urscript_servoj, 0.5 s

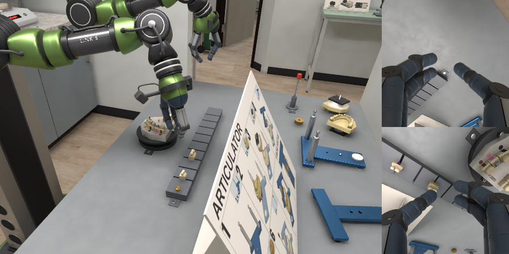R joints -21 14 86 -30 -81 -109, 579 -67 113, 3 15 -99, -67 73 9, 23, tips 0 -21 145, 12 20 147, -12 20 147. L joints 9 6 105 -17 -75 -154, 547 326 164, 0 0 -100, 81 58 0, 23, tips 0 21 145, 12 -20 147, -12 -19 147. Torso joints 829. Base. Camera 773 -628 500, -23 81 -54, 96 28 2
servoj([-0.3720, 0.2498, 1.5016, -0.5298, -1.4208, -1.8985]) # right
rq_move(208) # right
set_thumb([0.000, -0.021, 0.145]) # right
set_index([0.012, 0.020, 0.147]) # right
set_middle([-0.012, 0.020, 0.147]) # right
servoj([0.1568, 0.1088, 1.8261, -0.2996, -1.3004, -2.6931]) # left
rq_move(209) # left
set_thumb([0.000, 0.021, 0.145]) # left
set_index([0.012, -0.020, 0.147]) # left
set_middle([-0.012, -0.019, 0.147]) # left
set_torso([0.829])
set_base([0.000, 0.000, 0.0000])

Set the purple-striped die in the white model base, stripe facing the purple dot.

servoj([-0.2626, 0.2508, 1.4777, -0.3817, -1.1910, -2.3818]) # right
set_thumb([0.000, -0.021, 0.146]) # right
set_thumb([0.000, 0.020, 0.146]) # left
set_middle([-0.012, -0.020, 0.147]) # left
set_base([0.000, 0.000, -0.0002])
